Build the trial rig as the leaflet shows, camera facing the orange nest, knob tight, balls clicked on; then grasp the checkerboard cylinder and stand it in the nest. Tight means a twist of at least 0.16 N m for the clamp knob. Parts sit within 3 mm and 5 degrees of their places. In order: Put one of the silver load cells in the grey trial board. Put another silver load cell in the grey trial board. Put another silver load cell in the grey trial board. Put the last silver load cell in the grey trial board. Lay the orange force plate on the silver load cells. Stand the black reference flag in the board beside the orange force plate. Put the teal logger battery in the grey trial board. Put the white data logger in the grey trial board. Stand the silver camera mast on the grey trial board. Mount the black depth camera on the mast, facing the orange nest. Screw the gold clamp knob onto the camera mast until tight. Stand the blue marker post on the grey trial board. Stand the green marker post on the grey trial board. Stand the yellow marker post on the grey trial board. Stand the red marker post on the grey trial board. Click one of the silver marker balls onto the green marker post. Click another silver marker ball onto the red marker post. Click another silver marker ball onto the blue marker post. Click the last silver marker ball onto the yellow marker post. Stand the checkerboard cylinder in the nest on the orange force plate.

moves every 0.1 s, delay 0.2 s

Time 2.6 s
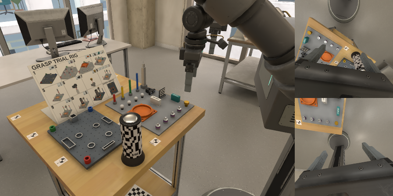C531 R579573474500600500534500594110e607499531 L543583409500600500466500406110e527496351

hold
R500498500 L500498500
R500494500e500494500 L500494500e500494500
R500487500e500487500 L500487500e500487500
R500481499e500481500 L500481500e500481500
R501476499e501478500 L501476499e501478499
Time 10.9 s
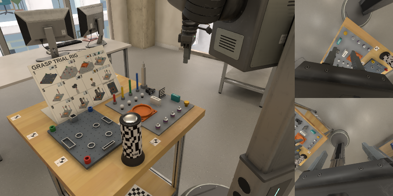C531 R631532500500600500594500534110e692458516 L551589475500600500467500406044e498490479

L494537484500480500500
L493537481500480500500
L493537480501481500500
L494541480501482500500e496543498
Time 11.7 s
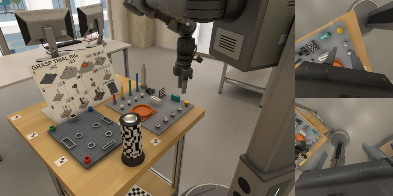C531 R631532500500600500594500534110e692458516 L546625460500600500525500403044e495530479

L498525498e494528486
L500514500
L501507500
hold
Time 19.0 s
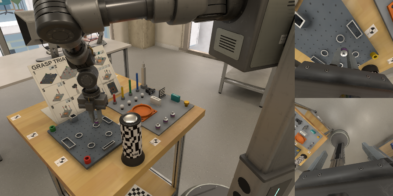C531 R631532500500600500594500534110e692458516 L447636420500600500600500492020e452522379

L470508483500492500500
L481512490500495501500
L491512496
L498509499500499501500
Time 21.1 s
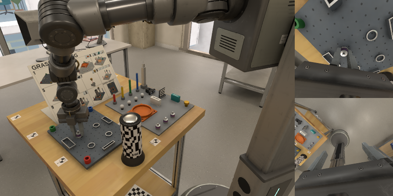C531 R631532500500600500594500534110e692458516 L431645412500600500600500507020e452525382

L500502500500500500513
hold
hold
hold
hold
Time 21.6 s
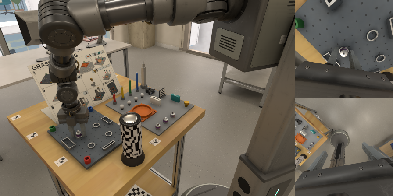C531 R631532500500600500594500534110e692458516 L431646411500600500600500507033e452525382

hold
hold
hold
hold
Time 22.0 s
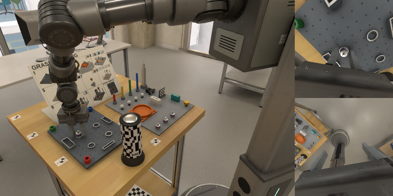C531 R631532500500600500594500534110e692458516 L431646412500600500600500507033e452525382

L500493500
L500485500
L502480500
L506480501
L517483506
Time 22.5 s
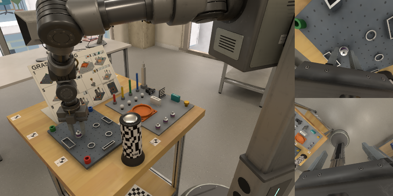C531 R631532500500600500594500534110e692458516 L430643412500600500600500507033e452524380

L530487511
L541492515
L548496517499500500511
L552499518
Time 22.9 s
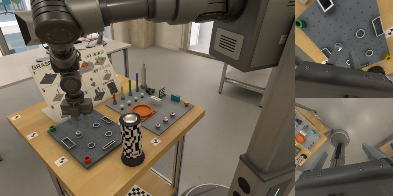C531 R631532500500600500594500534110e692458516 L438636414500600500600500507033e453521375

L552500518
L551500519e495506520
L550500518e495507526
L550500518e495509531
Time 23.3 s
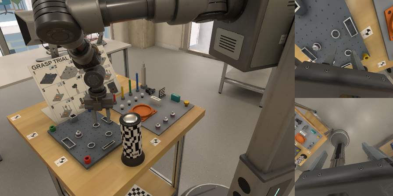C531 R631532500500600500594500534110e692458516 L458635421499600500600501507044e452522378

L552500518e495511537
L551500518
L551500519
L552500519
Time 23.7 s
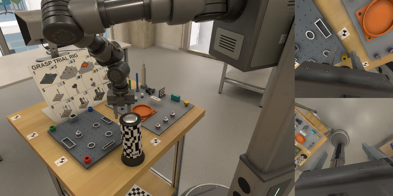C531 R631532500500600500594500534110e692458516 L480635428500600500600500507044e450526391

L551500518
L551501518e515521568
L552501518e523520575
L552500519e532520577
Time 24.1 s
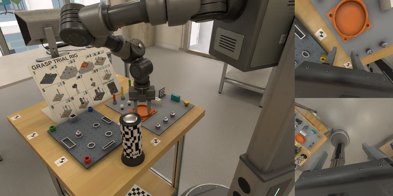C531 R631532500500600500594500534110e692458516 L504635437500600500600500507044e454536421

L550501518e539519573
L544504516500500500500e540516562
L537507513
L527509508
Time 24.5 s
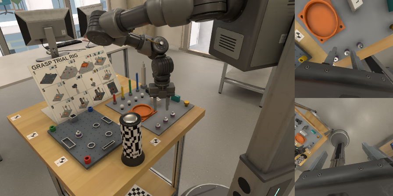C531 R631532500500600500594500534110e692458516 L523635444500600500600500506044e466543445

L516509504
L507507502
L502505501
hold
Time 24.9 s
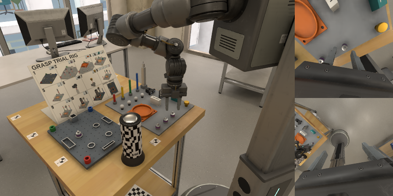C531 R631532500500600500594500534110e692458516 L535639448500600500600500506044e478548459

hold
hold
L500506500
L499512499
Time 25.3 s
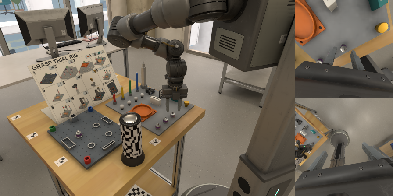C531 R631532500500600500594500534110e692458516 L536640448500600500600500506044e479549459

L498515499
L499514500
L500510500
L500505500
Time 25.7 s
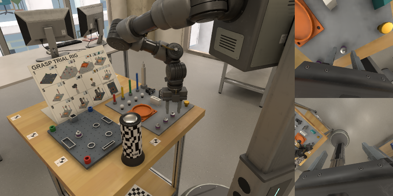C531 R631532500500600500594500534110e692458516 L535644448500600500600500506044e478552456

hold
hold
hold
L500500499500500500460
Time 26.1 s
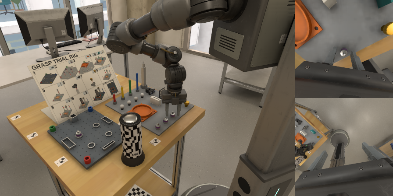C531 R631532500500600500594500534110e692458516 L535647448500600500600500506044e478554455

L500500500500500500460
L500500500500500500460
L500500500500500500470
hold
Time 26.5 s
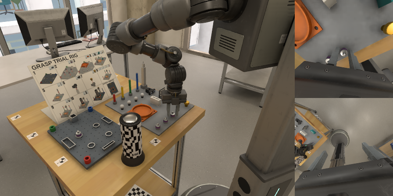C531 R631532500500600500594500534110e692458516 L535647448500600500600500506021e478554455

hold
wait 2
L500494500
L500489500
L500486500
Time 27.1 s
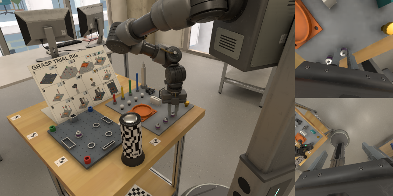C531 R631532500500600500594500534110e692458516 L535647448500600500600500506020e478554455

L500487499
L500491500
L501495500
hold
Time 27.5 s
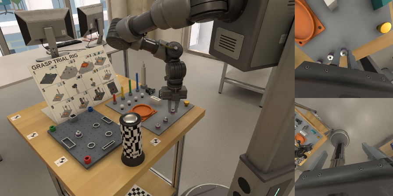C531 R631532500500600500594500534110e692458516 L535641447500600500600500506020e478551457

hold
hold
L495495499
L487491498
L472490494
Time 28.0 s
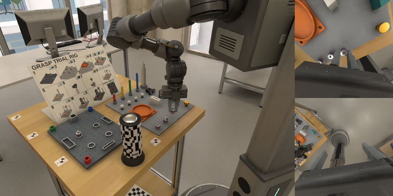C531 R631532500500600500594500534110e692458516 L535640448500600500600500506020e478550458

L458492490e459479452
L450495487e456478437
L447497484e460477429
L446498481e467477425
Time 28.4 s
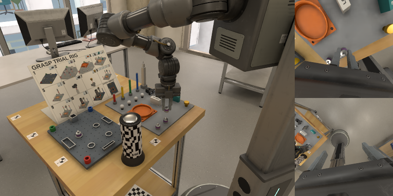C531 R631532501499600500594501534110e692458516 L525637446500600500600500506020e467544447

L448498480e475477427
L449498478e484479430
L451498476e490479434
L451499473e496480439
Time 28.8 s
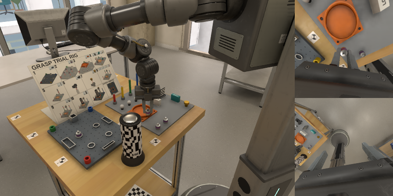C531 R631532500500600500594500534110e692458516 L502636438500600500600500506020e453535417

L452499471
L453498469
L455498467
L457498464
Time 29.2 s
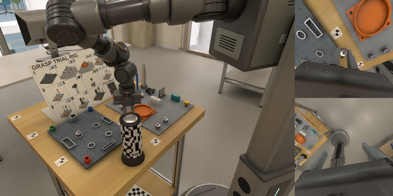C531 R631532500500600500594500534110e692458516 L479635426500600500600500506020e451525386

L459498463
L460500462
L463502462
L470505466
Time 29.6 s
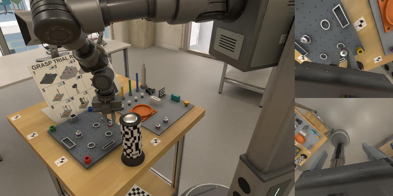C531 R631532500500600500594500534110e692458516 L463635413500600500600500506020e454520372

L477508472
L485511483
L493512492
L498510498
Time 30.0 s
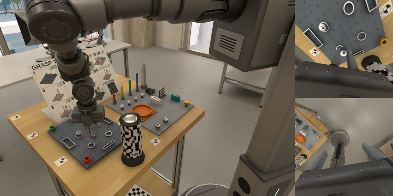C531 R631532500500600500594500534110e692458516 L449638398500600500600500506020e456517364

L500506500
hold
hold
hold
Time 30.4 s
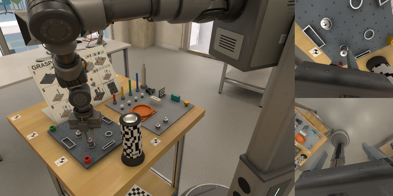C531 R631532500500600500594500534110e692458516 L447641397500600500600500506020e456518366

hold
hold
hold
hold
hold
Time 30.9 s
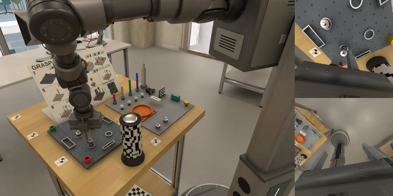C531 R631532500500600500594500534110e692458516 L448641397500600500600500506020e456518366

L500503500
L500506501
L501508501
L500507500
L500506500
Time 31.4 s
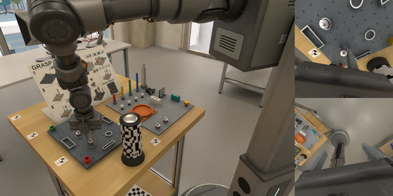C531 R631532500500600500594500534110e692458516 L448643397500600500600500506020e455519367

L501504500
hold
hold
hold
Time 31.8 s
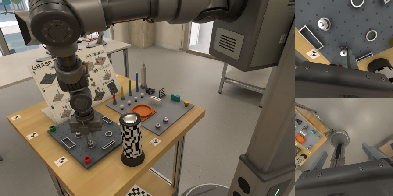C531 R631532500500600500594500534110e692458516 L448645397500600500600500506020e455520369

hold
L500502500500500499515
L500502500500500499513
hold
hold
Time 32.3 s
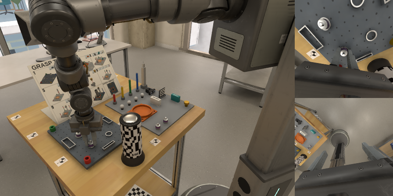C531 R631532500500600500594500534110e692458516 L448645397500600500600500506029e455520369

hold
hold
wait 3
L500493500
L501487501
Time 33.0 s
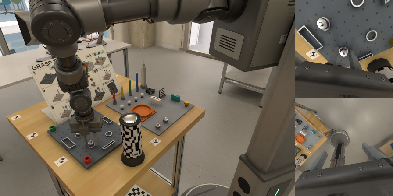C531 R631532500500600500594500534110e692458516 L448645397501600500600499506033e455520369

L501484506
L503484514
L511487526
L520490535500500500511
